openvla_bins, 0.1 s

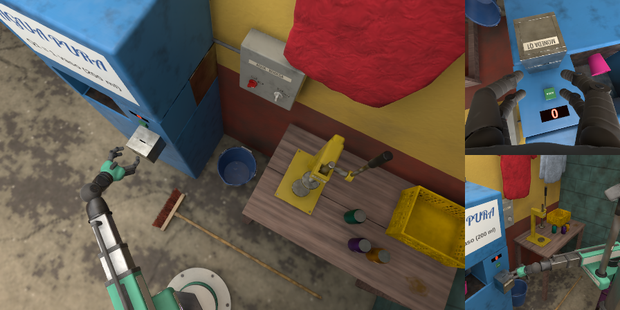R -459 7 1254, 27 -54 80, -86 -51 -6, 60, tips 19 -38 147, 18 38 147, -18 38 147, -18 -38 147. Camera 2230, -1 -28 -96

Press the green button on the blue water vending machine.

done
